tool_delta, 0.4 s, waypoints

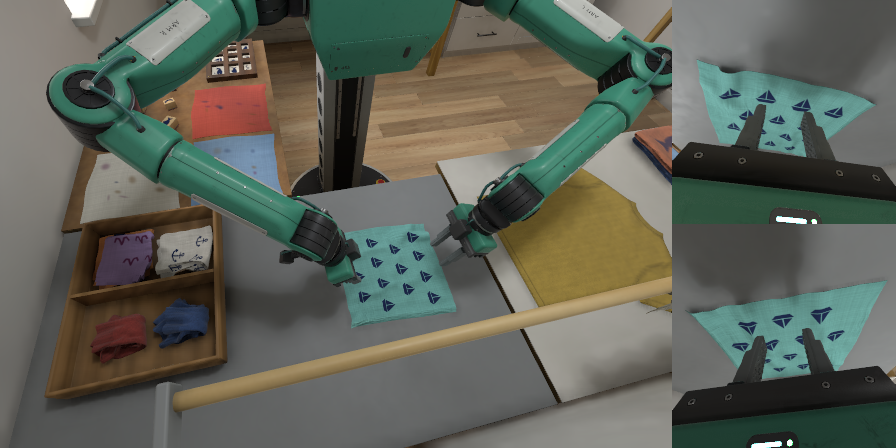R 57 663 288, 40 91 10, -23 0 97, 44. L 268 662 334, -42 90 -11, 25 0 -97, 43. Base. Camera 719, 2 85 52, 100 -3 0

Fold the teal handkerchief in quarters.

R522504535502500505500 L513502540503500505500
